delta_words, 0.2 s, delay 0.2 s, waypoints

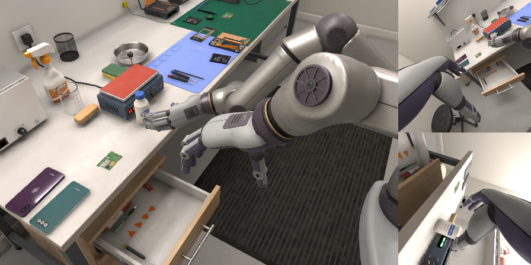R -120 648 746, -70 38 60, -65 0 -76, 98, tips 17 -6 137, 28 109 138, 6 109 138, -17 109 134. L 47 429 351, 0 100 0, 90 0 -44, 106, tips 17 12 136, 28 -115 137, 6 -116 138, -18 -116 134. Camera 1537, 0 70 72, 100 0 0

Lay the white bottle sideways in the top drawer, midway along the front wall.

R left 3 down 3 away 3 tipaway 0 close 2t500503500i500498500m500498500r500497500
